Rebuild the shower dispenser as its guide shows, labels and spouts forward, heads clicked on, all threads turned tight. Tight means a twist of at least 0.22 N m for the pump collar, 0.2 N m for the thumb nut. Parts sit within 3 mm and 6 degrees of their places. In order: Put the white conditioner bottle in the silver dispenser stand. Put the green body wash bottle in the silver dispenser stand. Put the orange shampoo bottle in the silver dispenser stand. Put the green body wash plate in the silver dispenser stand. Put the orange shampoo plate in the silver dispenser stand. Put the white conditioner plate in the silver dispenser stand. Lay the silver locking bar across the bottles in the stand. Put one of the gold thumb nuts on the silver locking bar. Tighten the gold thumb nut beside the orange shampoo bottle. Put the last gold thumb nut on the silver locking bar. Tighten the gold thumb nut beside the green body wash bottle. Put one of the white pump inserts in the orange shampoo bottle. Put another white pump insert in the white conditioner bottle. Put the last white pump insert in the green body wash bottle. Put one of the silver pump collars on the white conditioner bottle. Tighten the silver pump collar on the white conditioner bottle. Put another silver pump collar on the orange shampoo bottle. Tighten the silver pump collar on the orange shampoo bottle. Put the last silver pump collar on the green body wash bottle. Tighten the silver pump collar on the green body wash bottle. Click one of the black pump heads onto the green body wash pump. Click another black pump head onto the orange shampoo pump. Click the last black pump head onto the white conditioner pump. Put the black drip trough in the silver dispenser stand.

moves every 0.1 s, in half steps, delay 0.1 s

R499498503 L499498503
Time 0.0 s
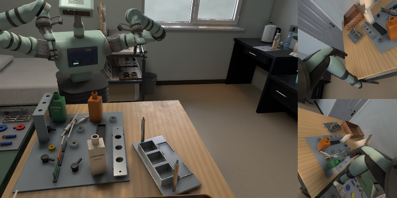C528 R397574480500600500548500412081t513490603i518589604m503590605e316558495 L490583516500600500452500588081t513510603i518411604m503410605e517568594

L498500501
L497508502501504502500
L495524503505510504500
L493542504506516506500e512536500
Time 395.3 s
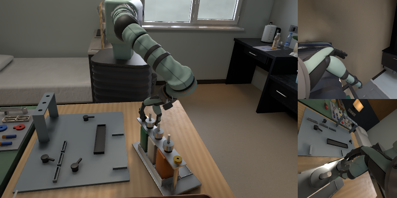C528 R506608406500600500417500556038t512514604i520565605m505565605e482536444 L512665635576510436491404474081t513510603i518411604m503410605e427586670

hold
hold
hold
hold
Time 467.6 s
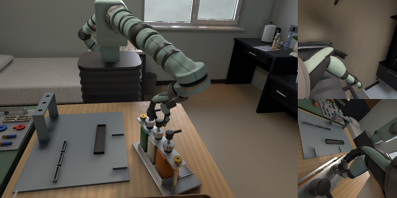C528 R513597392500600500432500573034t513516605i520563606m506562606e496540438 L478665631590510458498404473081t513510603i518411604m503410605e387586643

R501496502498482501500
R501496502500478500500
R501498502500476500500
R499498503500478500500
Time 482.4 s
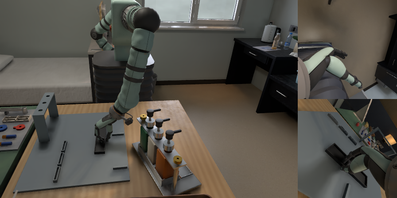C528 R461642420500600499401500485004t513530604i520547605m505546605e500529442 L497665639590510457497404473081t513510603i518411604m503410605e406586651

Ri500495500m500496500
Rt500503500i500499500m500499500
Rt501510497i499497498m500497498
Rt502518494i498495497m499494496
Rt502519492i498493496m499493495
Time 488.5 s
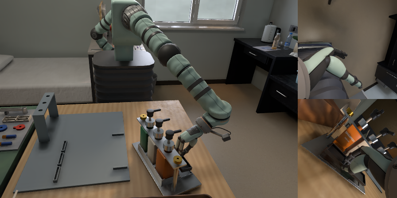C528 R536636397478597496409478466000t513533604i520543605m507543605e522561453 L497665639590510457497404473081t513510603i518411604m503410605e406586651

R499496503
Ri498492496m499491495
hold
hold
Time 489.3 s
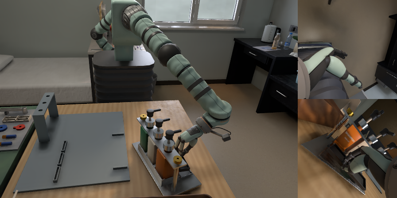C528 R536636397476597497409477465000t514533604i521543605m505542605e523562454 L497665639590510457497404473081t513510603i518411604m503410605e406586651

R499500503510496508500
R501496506509496506500e533544545
hold
R500498504
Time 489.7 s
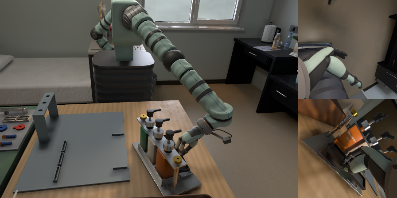C528 R536636397473596503411476461000t514533604i521543605m505542605e529570462 L498665639590510457497404473081t513510603i518411604m503410605e406586651

R499500503e495492496
R498502504e492492491
Re495496496
hold
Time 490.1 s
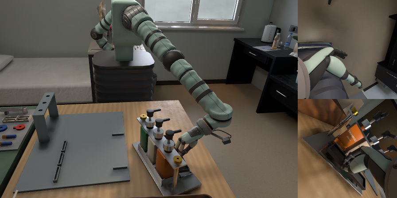C528 R535637397473596502411476461000t514533604i521543605m505542605e528569461 L497665639590510457497404473081t513510603i518411604m503410605e406586651

hold
R500496500499496498500e484472475
R500494500497494495500
R496494500497492492500
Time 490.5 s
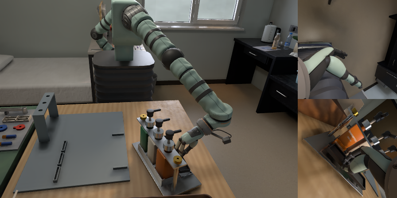C528 R536637397474597500412476459000t514533604i521543605m505542605e525563456 L498665639590510457497404473081t513510603i518411604m503410605e406586651

R497492502498490489500
R497492502499488487500
R499492503497490488500
R502494503497494492500
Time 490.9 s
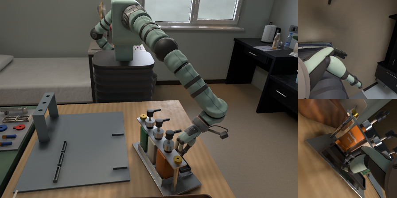C528 R535636397483598497414483453000t514533604i521543605m505542605e517553448 L497665639590510457497404473081t513510603i518411604m503410605e406586651

R501494502500496496500t500517493m499491495
R501496502
R501496502502498499500
hold
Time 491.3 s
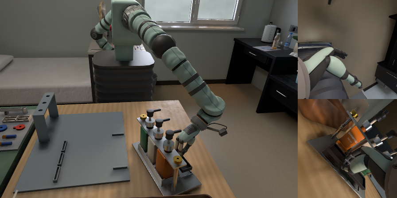C528 R535636397485599497414485451000t514532604i521543605m507542605e516552447 L497665639590510457497404473081t513510603i518411604m503410605e406586651

hold
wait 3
R499500503
R499504503500502500500
R501506502
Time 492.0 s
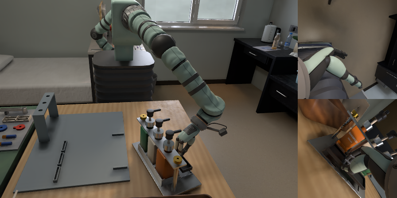C528 R535637397485599497414485450000t514532604i521543605m507542605e516552447 L497665639590510457497404473081t513510603i518411604m503410605e406586651

R501504502
R501504502
R501504502
R499506503
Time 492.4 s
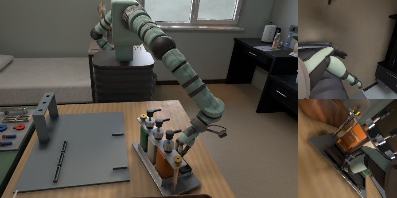C528 R535638397485599497414485451000t514532604i521543605m507542605e517554448 L497665639590510457497404473081t513510603i518411604m503410605e406586651

R499506503
R501504502
R501504502
R502502503
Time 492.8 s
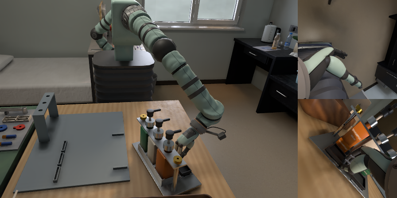C528 R535640397485599497414485451000t514532604i521543605m507542605e517556449 L497665639590510457497404473081t513510603i518411604m503410605e406586651

R501500502t500518492i497494497
hold
R499498503
hold
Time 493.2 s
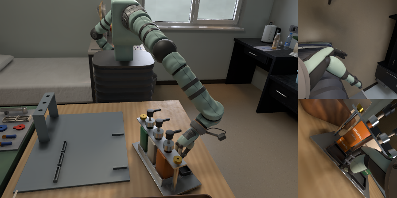C528 R535641397485599497414485451000t513533604i519543604m507542605e517557449 L497665639590510457497404473081t513510603i518411604m503410605e406586651

hold
hold
R499486503
R499476503
R499476503
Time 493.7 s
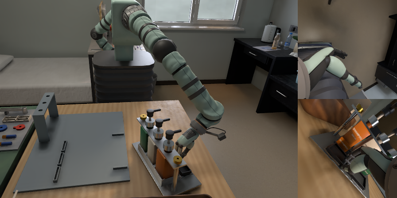C528 R535640397485599497414485451000t513533604i519544604m507542605e516554448 L497665639590510457497404473081t513510603i518411604m503410605e406586651

R500480504
R500486504
R501490502
hold
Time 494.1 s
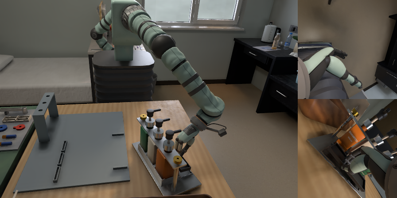C528 R535636397485599497414485451000t513533604i519544605m507542605e516551447 L497665639590510457497404473081t513510603i518411604m503410605e406586651

Rm497490494
hold
hold
hold
R501496502501498497500
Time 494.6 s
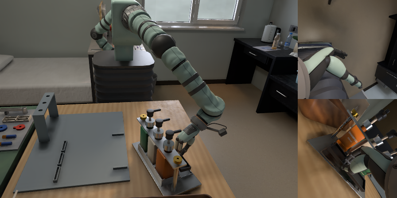C528 R535636397485599497414485451000t513533604i519544605m507542605e516551447 L497665639590510457497404473081t513510603i518411604m503410605e406586651

R500496500502494496500
R500498500504494495500
R500500500506494494500
R501502502
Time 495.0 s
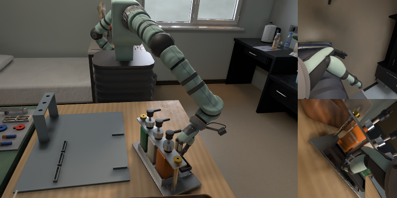C528 R535637397489599499416490447000t513533604i519544605m507542605e514550446 L497665639590510457497404473081t513510603i518411604m503410605e406586651

R501504502
R501504502
R501504502i499494498m497490493
R501506502
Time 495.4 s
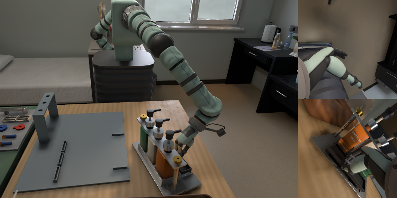C528 R535638397489599500416491447000t513533604i519544605m507542605e514551447 L497665639590510457497404473081t513510603i518411604m503410605e406586651

R501508502
R502506503
R501504502
R499504503
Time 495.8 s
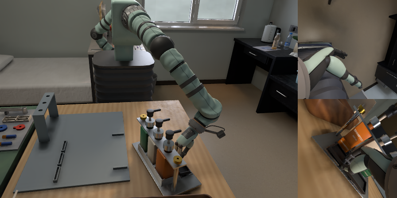C528 R535640397489599500416491447000t514533604i520545605m506542604e515553447 L497665639590510457497404473081t513510603i518411604m503410605e406586651

R499504503m498491495 L501498502
hold
hold
hold
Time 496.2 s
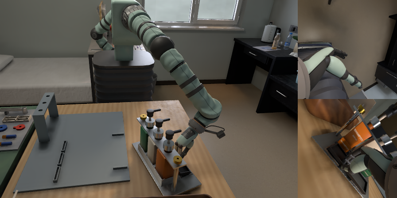C528 R535640397489599499416490447000t514532604i520544605m507542604e515553447 L497665639590510457497404473081t513510603i518411604m503410605e406586651

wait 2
R499494503
R500482504
R501476502
R501478502
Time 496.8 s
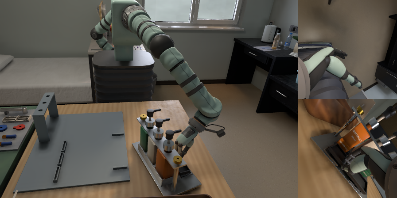C528 R535638397489599500416491447000t514533604i520544605m507542604e514551446 L497665639590510457497404473081t513510603i518411604m503410605e406586651

R500484504
R500488504
hold
hold
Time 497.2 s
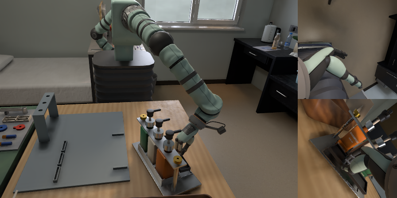C528 R535636397489599500416491447000t514533604i520544605m507542604e513549446 L497665639590510457497404473081t513510603i518411604m503410605e406586651

hold
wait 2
R501496502499496498500
R499498503498492497500t499518492
R499498503496492493500
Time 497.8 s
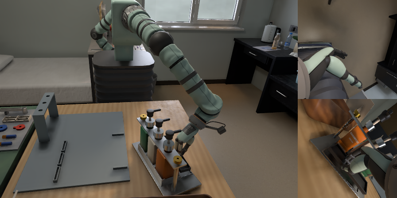C528 R535636397490600499417491445000t514533604i520544605m507542604e512548445 L497665639590510457497404473081t513510603i518411604m503410605e406586651

R498498501496492493500
R498498501497494495500
R501498502499496498500
R502502503500498500500
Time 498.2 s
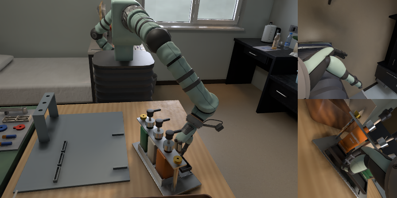C528 R535636397495600496420493441000t514533604i520544605m507542604e511545444 L497665639590510457497404473081t513510603i518411604m503410605e406586651

R502506503
R501506502
R501506502
R499506503
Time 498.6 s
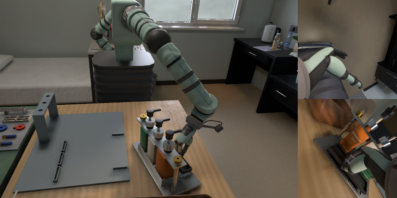C528 R535638397494600496420493441000t514533604i520544605m507542604e511547445 L497665639590510457497404473081t513510603i518411604m503410605e406586651

R499508503
R501506502
R501504502
R501502502
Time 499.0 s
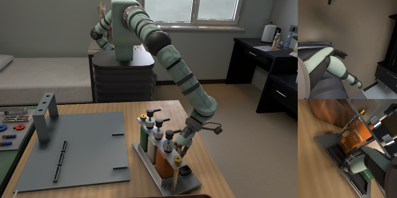C528 R535640397494600496420493441000t514533604i520544605m507542604e511549445 L497665639590510457497404473081t513510603i518411604m503410605e406586651

R501502502
hold
hold
hold
hold
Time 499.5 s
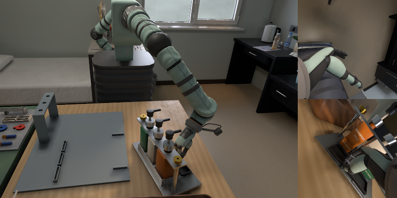C528 R535641397494600496420493441000t514531604i520545606m507542605e512550445 L497665639590510457497404473081t513510603i518411604m503410605e406586651

hold
Rt499509497i499496499m498495498
Rt500499500i500499500m500499500
Ri500501500m500501500
Rt500499500i500502500m501502500
Rt500499500i500503500m501503500
Rt500498500i500504500m501503500
Rt500496500i500505500m500504500
R499498503i500505500
Rt500499500i500505500
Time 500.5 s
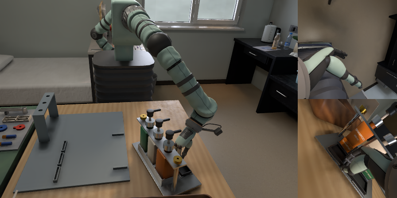C528 R535641397494600496420493441007t514528604i520549605m507547604e512550445 L497665639590510457497404473081t513510603i518411604m503410605e406586651

Rt500501499
Rm501500499
hold
R501492502t500501500
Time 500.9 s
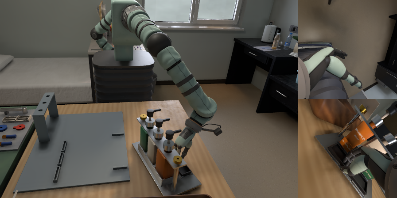C528 R535641397494600496420493441009t514529603i520552605m508548604e512550445 L497665639590510457497404473081t513510603i518411604m503410605e406586651

R501480502
R506468506t499500501i500500501m499503501
R515458509t499499501i500499500m499504501
R531456516i500499500m498503501
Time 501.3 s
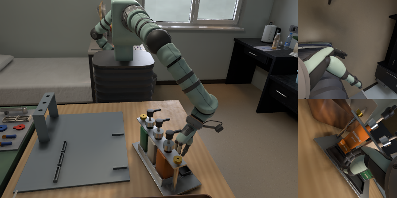C528 R537636398495600496420493441010t513528604i520552605m507550604e511545445 L497665639590510457497404473081t513510603i518411604m503410605e406586651

R549460526t500499500
R555464527t500499500m499501501
R551470525
R539478521
